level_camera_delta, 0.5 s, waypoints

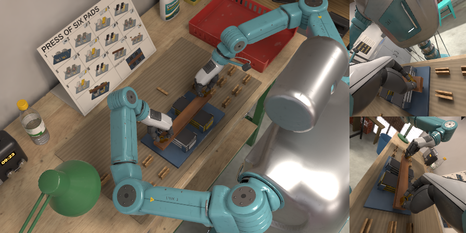R 104 1106 840, 0 100 0, -87 0 -49, 3, tips 10 35 123, 18 61 124, 7 45 63. L -49 1104 655, 0 100 0, -100 0 -6, 3, tips 21 -36 124, 15 -63 124, 7 -45 62. Base. Camera 2107, 0 83 55, 100 0 0

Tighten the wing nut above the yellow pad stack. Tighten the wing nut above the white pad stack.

R500500499501501500497t516527489i501485494m500500500 L500500500500500500497t491474488i504525490m500501501 B500500500
